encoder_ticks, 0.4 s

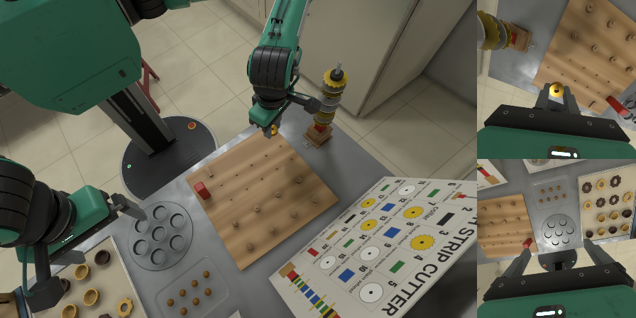R joints 106 27 -88 89 -76 99 -116, 603 -92 1047, 0 0 -100, 0 -100 0, 110. L joints 88 60 -84 111 90 -94 -113, 539 310 900, 0 0 -100, 27 -96 1, 27. Torso joints 529. Camera 816 95 1457, -42 15 -90, 57 81 -13
3258,2352,1045,3064,1189,3177,728,110,3051,2729,1088,3314,3077,982,761,27,529

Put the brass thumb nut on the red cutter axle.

3258,2352,1045,3064,1189,3177,728,110,3140,2748,1145,3226,3147,858,584,0,530
